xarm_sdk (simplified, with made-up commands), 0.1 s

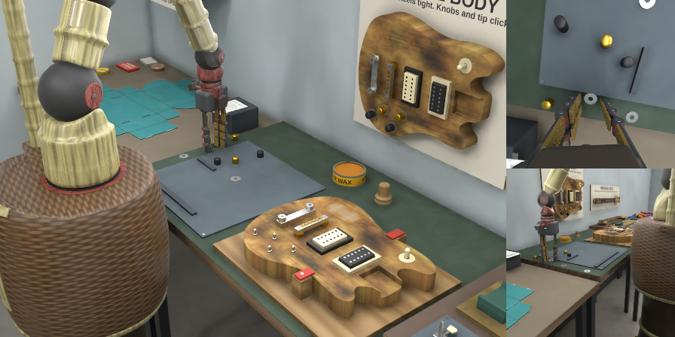R 487 358 841, 0 0 -100, -92 -39 0, 39. Base. Camera -166 -1270 1695, 38 79 -47, 90 -44 -2
arm.set_servo_cartesian([486.6, 358.5, 840.9, -180.0, 0.0, -67.3])
arm.set_gripper_position(253)
base.move(0.0, 0.0, 0.0)

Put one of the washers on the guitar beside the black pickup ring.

arm.set_servo_cartesian([486.4, 358.3, 839.0, -180.1, 0.0, -67.3])
arm.set_gripper_position(192)
base.move(0.0, -0.1, 0.0)
